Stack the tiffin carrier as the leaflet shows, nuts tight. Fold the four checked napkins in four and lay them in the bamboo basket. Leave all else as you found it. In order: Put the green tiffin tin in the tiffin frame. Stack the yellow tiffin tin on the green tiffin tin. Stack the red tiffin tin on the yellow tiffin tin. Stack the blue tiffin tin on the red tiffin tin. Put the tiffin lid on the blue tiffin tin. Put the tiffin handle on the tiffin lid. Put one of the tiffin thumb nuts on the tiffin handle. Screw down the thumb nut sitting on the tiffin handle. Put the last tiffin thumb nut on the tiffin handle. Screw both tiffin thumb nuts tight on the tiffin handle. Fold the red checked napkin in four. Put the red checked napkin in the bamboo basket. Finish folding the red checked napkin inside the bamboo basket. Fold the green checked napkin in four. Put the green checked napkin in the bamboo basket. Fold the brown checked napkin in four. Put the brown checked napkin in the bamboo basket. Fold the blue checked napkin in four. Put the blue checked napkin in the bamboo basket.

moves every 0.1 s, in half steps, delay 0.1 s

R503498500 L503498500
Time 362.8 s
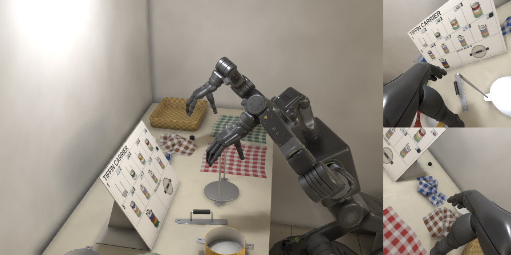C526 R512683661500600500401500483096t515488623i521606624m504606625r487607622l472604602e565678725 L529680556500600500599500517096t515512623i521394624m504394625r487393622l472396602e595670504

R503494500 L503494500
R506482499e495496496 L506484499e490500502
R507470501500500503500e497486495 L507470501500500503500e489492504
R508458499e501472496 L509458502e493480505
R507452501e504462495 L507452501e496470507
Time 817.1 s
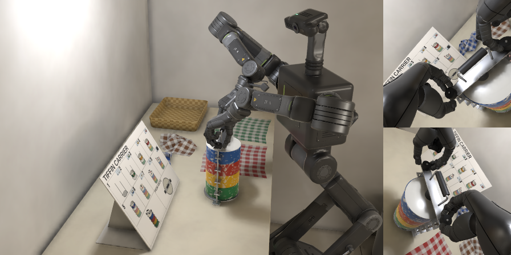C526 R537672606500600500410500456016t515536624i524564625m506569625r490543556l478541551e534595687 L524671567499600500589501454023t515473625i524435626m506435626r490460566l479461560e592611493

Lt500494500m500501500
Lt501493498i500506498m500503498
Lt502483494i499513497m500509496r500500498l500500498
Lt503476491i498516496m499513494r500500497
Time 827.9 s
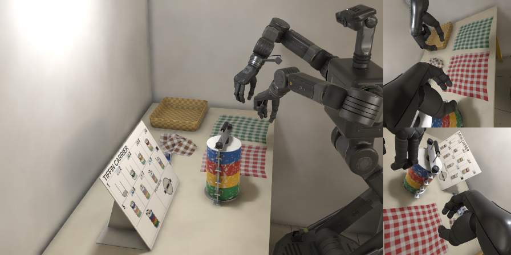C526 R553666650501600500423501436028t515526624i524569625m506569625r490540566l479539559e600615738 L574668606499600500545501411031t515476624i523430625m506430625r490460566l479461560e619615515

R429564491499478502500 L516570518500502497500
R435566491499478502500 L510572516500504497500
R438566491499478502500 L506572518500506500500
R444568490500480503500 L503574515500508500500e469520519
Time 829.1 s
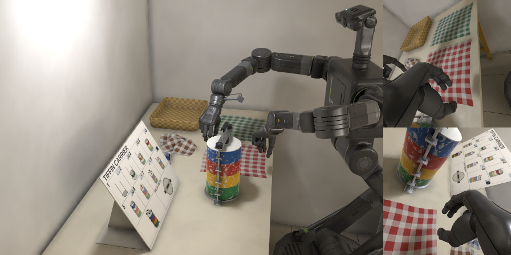C526 R521709640501600500449500414030t515524624i524570625m506570625r490540566l479539559e582647716 L576712616500600500530500405031t515476624i523430625m506430625r490460566l479461560e601633525

R475586461500490503500e486560429 L500574513500510500500
R482570465500492503500 L501560511502508501500
R489552476500494500500 L501542508502506501500
R495524488 L502520504
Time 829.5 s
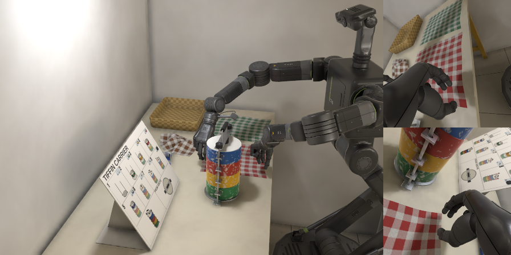C526 R516725632500600500454500411030t515524624i524570625m506570625r490540566l479539559e580658704 L575725618500600500524500403031t515476624i523430625m506430625r490460566l479461560e597639529

hold
R502496501 L503498503
hold
hold
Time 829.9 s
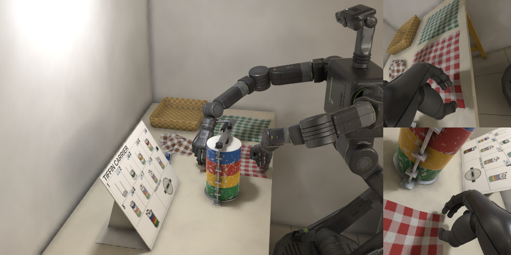C526 R515727631500600500455500411030t515524624i524570625m506570625r490540566l479539559e580659702 L575727618500600500523500403031t515476624i523430625m506430625r490460566l479461560e597640529

hold
R502502501 L502502501
R503506503 L502506501
R504512501 L503512503
R503514503 L503514503
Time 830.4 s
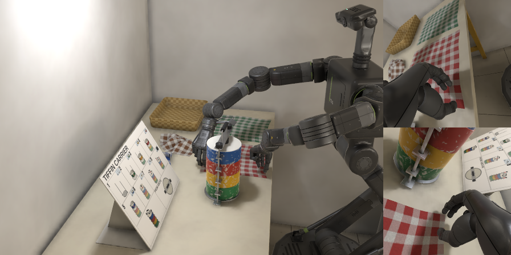C526 R515729631500600500455500411030t515524624i524570625m506570625r490540566l479539559e581660702 L575728618500600500523500403031t515476624i523430625m506430625r490460566l479461560e597641530

R503516503 L502516501
R503516503 L502516501
R503516503 L502518501
R503516503 L502516501
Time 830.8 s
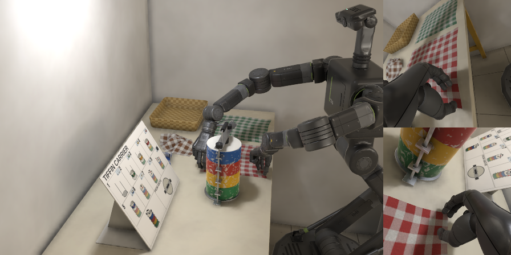C526 R515732632500600500455500411030t515524624i524570625m506570625r490540566l479539559e581662702 L575732619500600500523500403031t515476624i523430625m506430625r490460566l479461560e596643530

R502512501 L502512501
R503508500 L502508501
L502504501
hold
